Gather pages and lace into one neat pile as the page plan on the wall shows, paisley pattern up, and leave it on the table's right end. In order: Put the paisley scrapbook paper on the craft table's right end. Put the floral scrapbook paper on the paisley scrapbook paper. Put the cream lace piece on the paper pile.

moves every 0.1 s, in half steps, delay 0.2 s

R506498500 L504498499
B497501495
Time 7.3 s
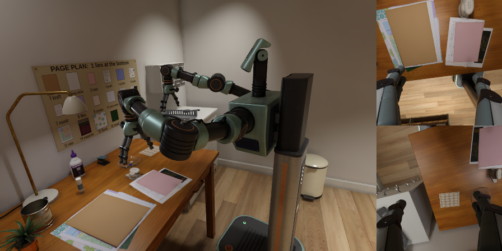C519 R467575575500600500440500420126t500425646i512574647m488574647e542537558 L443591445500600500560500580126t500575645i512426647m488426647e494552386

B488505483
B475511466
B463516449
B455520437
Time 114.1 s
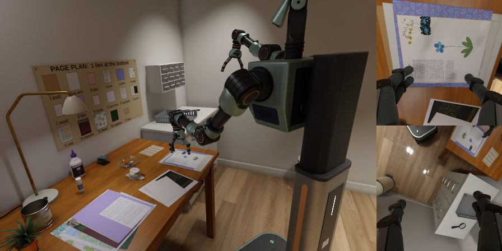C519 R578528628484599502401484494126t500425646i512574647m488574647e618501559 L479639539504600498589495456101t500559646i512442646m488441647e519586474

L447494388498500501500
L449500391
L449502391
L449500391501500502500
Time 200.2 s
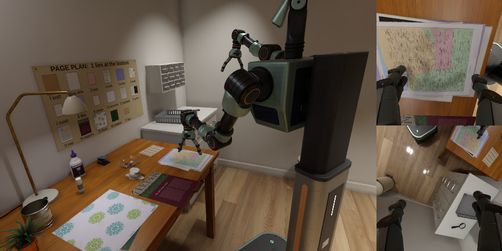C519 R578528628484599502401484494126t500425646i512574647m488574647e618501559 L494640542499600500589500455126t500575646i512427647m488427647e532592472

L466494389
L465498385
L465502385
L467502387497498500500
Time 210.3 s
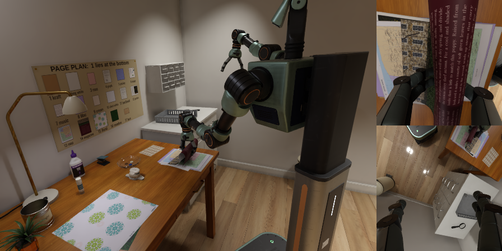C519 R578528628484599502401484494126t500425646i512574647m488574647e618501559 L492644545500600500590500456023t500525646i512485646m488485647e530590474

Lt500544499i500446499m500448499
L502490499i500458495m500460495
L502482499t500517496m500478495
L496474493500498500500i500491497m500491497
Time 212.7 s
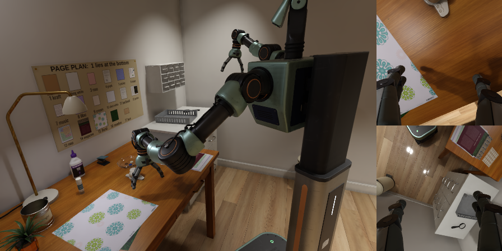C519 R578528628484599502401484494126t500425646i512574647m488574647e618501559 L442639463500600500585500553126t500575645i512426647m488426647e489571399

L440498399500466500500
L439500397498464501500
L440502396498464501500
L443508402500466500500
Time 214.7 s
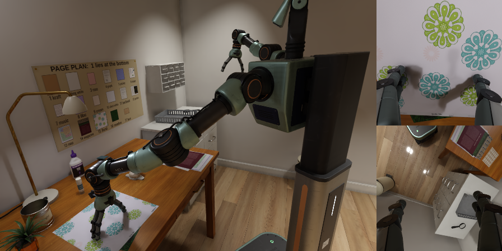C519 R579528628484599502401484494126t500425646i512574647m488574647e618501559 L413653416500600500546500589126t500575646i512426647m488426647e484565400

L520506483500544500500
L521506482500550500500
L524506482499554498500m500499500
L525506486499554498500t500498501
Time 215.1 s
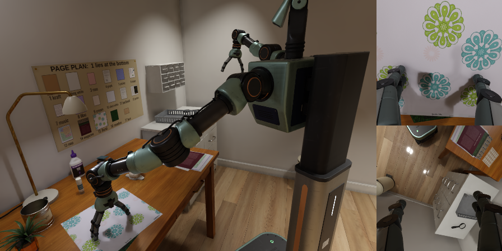C519 R579528628484599502401484494126t500425646i512574647m488574647e618501559 L415653413500600500567500574126t500576645i512426647m488426647e485563395

L525506492500554500500m500499499
L525506495500554500500t500499500m500499499
L527506498500554500500
L530506501500556500500
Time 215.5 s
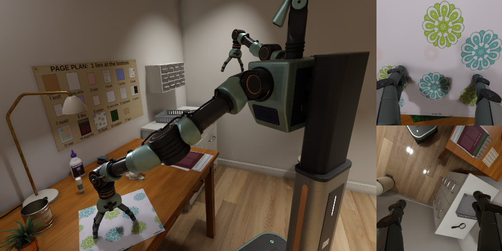C519 R578528628484599502401484494126t500425646i512574647m488574647e618501559 L419653411500600500589500545126t500575646i512426647m488426647e486558390

L531506505500556500500
L531506508500554500500
L532506512500552500500m500501501
L534506516500552500500i500502501
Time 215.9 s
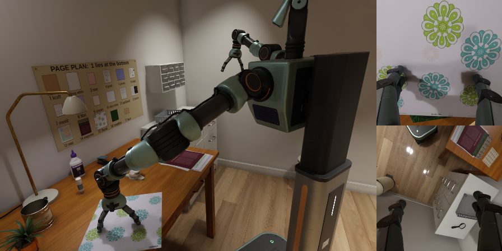C519 R578528628484599502401484494126t500425646i512574647m488574647e618501559 L424653412500600500600500509126t500575645i512425646m488425646e486553386

L534506516500550500500
L531506515500544500500
L527506514500536500500i500503501
L525506510502528499500
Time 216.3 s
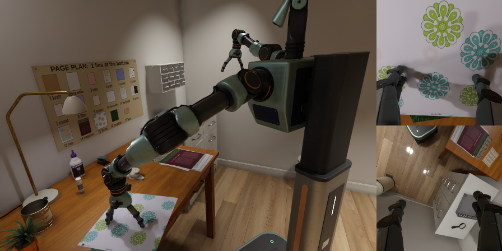C519 R579528628484599502401484494126t500425646i512574647m488574647e618501559 L429653415500600500597500474126t500574646i512425646m488425646e485547385

L521506506502520499500t500501500
L517506504500514500500m500502500
Li500503501
L510506499502504499500i500503501m500502500
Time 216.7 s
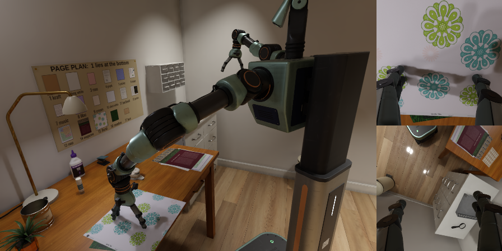C519 R579528628484599502401484494126t500425646i512574647m488574647e618501559 L432653418500600500591500458126t500574646i512425646m488425646e483544385

Lm500502501
hold
L509504498
L512502505
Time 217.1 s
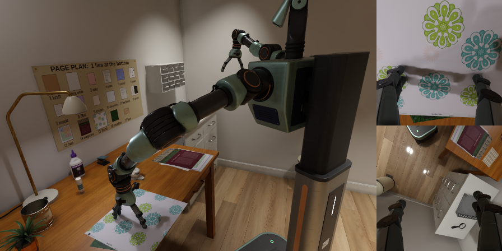C519 R578528628484599502401484494126t500425646i512574647m488574647e618501559 L432653418500600500590500456126t500575645i512426646m488426646e483543385

L520502514i500503502m500501501
L529500531
L539500546
L549502564
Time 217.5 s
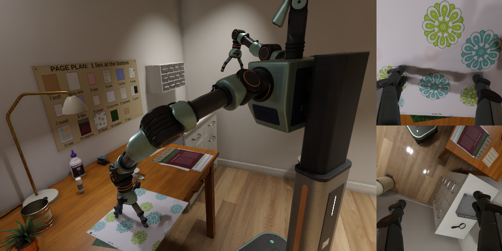C519 R578528627484599502401484494126t500425646i512574647m488574647e618501559 L434653420500600500590500456126t500575645i512426647m488426647e483542385

L556502575
L560502580
L562502582
L559502579i500502500
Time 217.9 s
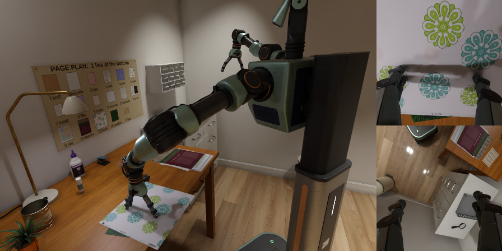C519 R578528628484599502401484494126t500425646i512574647m488574647e618501559 L442653433500600500590500456126t500575645i512426647m488427647e484546385

L555502577
L548502569
L542502559m500499500
L535502547
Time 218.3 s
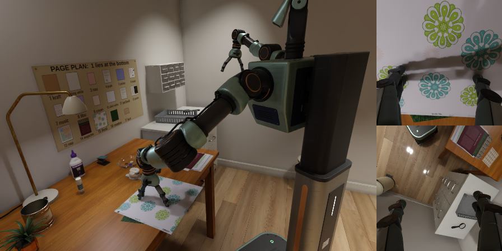C519 R578528627484599502401484494126t500425646i512574647m488574647e618501559 L452653449500600500590500456126t500575645i512427647m488427647e490561386

L528502536i500501500
L522502526m500500499
L516502515i500500501
L511502507i500499500
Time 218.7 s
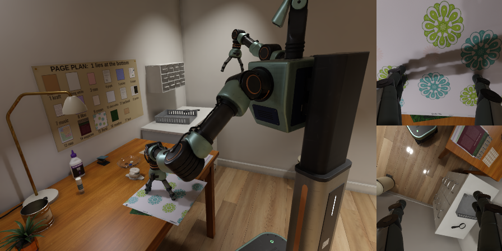C519 R578528628484599502401484494126t500425646i512574647m488574647e618501559 L458653458500600500590500456126t500575646i512428647m488426647e496573390

hold
hold
Li500499500
L504500499
L504494499i500498500
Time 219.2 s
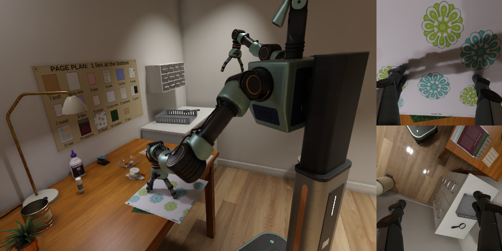C519 R578528628484599502401484494126t500425646i512574647m488574647e618501559 L459653459500600500590500455126t500575646i512427647m488426646e497575391

L503488500
L502478499
L501468502i500501500
L503466521501502504500
L501466544506506510500
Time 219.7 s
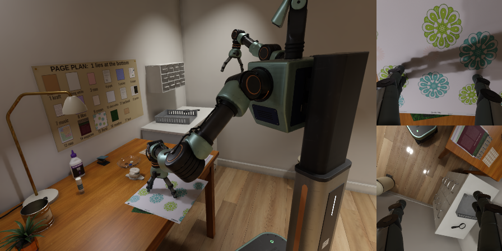C519 R578528628484599502401484494126t500425646i512574647m488574647e618501559 L460651459500600500590500456126t500575646i512425647m488426646e496573391

L502462570510510515500
L499456585511512519500
L498452599513514521500
L495454599513514521500
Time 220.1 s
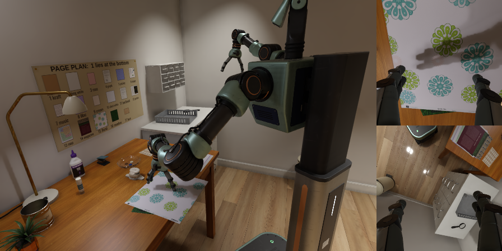C519 R578528628484599502401484494126t500425646i512574647m488574647e618501559 L459645467494600504588507452126t500575646i512426647m488426646e495575393

L492464599514512520500
L489474601515512521500
L483482604517512520500
L479488605517512520500
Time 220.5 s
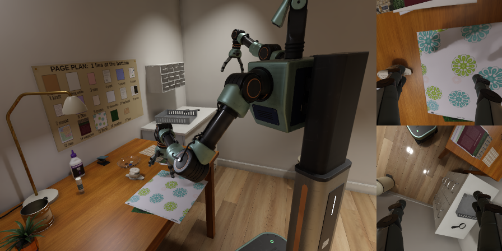C519 R578528628484599502401484494126t500425646i512574647m488574647e618501559 L457636488481597514581523446126t500575646i512426647m488426646e501587408

L478492603517512520500
L479494602518512519500
L479494602518510519500
L478494603518510519500
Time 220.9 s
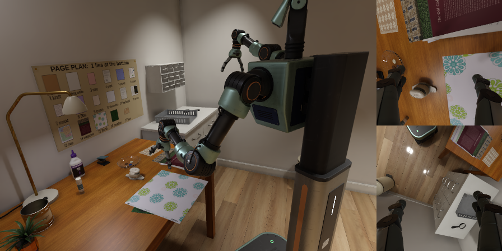C519 R578528628484599502401484494126t500425646i512574647m488574647e618501559 L453633510470592527572540443126t500575646i512426647m488426646e508596426

L478494603520512520500
L479494602520512520500
L478494603518510519500
L478494600518510519500
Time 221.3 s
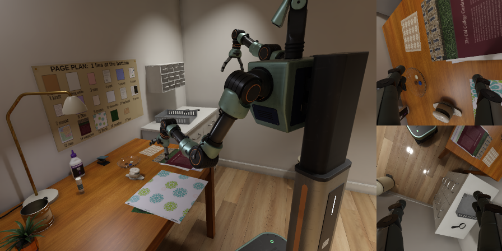C519 R578528628484599502401484494126t500425646i512574647m488574647e618501559 L448632532462583541561556443126t500575646i512426647m488426646e513597442

L476494602518512519500
L476496602518512519500
L477500596517510517500
L479508586516508515500
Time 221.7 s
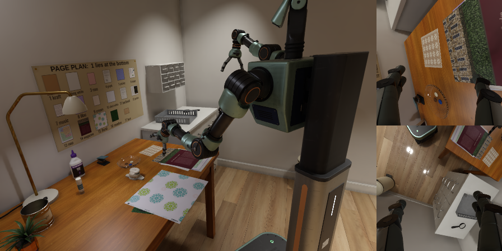C519 R578528628484599502401484494126t500425646i512574647m488574647e618501559 L443631555455571554548570447126t500575646i512426647m488426646e515593458

L484524561512506511500
L488536539508504506500
L492536515
L497526503501500502500
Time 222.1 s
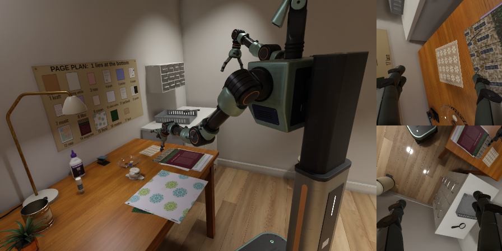C519 R578528628484599502401484494126t500425646i512574647m488574647e618501559 L439633574452561564537580452126t500575646i512426647m488426646e512584472

hold
L503504495
hold
hold
